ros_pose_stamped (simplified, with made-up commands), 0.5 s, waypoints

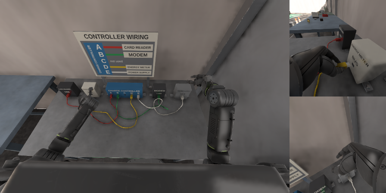R 521 -237 265, 59 61 -53, 72 -69 0, 18, tips 13 18 105, 12 61 105, 5 36 62, -9 34 55, -18 32 50. L 527 407 51, 65 3 -76, 11 -99 5, 5, tips 14 -26 104, 13 -50 105, 6 -38 53, -9 -36 47, -18 -35 42. Base. Camera 125 1 664, 57 1 -82, 2 -100 0
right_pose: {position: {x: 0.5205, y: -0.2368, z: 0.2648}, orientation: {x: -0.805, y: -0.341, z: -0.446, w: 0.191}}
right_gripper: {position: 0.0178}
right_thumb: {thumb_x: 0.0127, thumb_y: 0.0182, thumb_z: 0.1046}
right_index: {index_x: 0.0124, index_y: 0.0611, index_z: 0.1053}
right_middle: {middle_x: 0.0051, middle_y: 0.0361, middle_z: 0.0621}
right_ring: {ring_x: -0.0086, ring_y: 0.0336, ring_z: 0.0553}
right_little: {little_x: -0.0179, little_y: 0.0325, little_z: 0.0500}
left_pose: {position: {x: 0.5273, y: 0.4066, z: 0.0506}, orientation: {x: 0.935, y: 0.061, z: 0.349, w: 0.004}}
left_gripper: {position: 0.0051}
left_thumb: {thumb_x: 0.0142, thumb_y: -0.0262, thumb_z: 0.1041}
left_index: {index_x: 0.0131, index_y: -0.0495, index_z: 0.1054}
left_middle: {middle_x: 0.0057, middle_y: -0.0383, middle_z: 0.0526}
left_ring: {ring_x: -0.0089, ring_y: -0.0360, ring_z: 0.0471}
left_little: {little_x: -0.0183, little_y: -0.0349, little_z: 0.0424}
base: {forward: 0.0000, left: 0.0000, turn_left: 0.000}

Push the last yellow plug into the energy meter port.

right_pose: {position: {x: 0.5201, y: -0.2364, z: 0.2651}, orientation: {x: -0.806, y: -0.338, z: -0.448, w: 0.190}}
right_gripper: {position: 0.0176}
right_thumb: {thumb_x: 0.0129, thumb_y: 0.0183, thumb_z: 0.1046}
right_index: {index_x: 0.0132, index_y: 0.0607, index_z: 0.1052}
right_middle: {middle_x: 0.0047, middle_y: 0.0364, middle_z: 0.0620}
right_ring: {ring_x: -0.0087, ring_y: 0.0335, ring_z: 0.0551}
right_little: {little_x: -0.0174, little_y: 0.0325, little_z: 0.0493}
left_pose: {position: {x: 0.5302, y: 0.4068, z: 0.0489}, orientation: {x: 0.935, y: 0.062, z: 0.350, w: 0.004}}
left_gripper: {position: 0.0000}
left_thumb: {thumb_x: 0.0142, thumb_y: -0.0512, thumb_z: 0.0941}
left_index: {index_x: 0.0181, index_y: -0.0254, index_z: 0.0934}
left_middle: {middle_x: 0.0057, middle_y: -0.0383, middle_z: 0.0525}
left_ring: {ring_x: -0.0090, ring_y: -0.0363, ring_z: 0.0470}
left_little: {little_x: -0.0176, little_y: -0.0339, little_z: 0.0433}
base: {forward: 0.0000, left: 0.0002, turn_left: 0.000}
